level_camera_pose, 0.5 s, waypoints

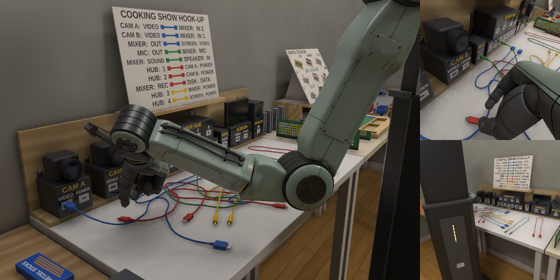R -190 357 760, -37 92 14, 41 3 91, 7, tips 20 36 148, 21 72 149, 8 53 89, -13 49 79. Base. Camera 426, 0 27 96, 100 1 0
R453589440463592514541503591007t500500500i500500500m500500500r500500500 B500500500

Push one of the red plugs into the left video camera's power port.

R452589440462591516544503590008t499501501i499503501m499500501r500499501
